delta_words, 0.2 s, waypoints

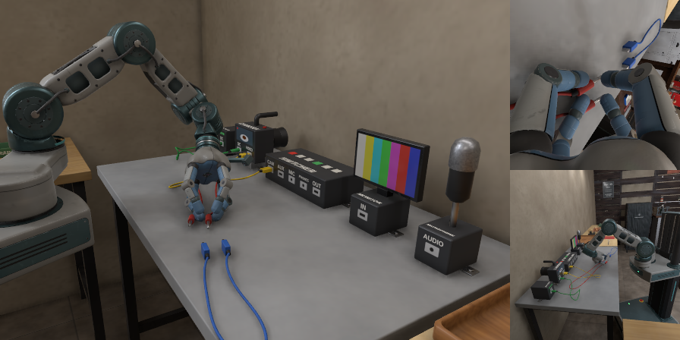R -103 364 818, 7 63 -77, -66 -55 -51, 29, tips 0 -24 157, 24 0 156, 0 24 156, -24 0 156. Base. Camera 391, 0 31 95, 100 0 0

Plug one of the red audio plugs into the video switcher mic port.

R down 4 away 1 tipaway 0 close 8t500503501i492500501m500492501r507500501 B500500499
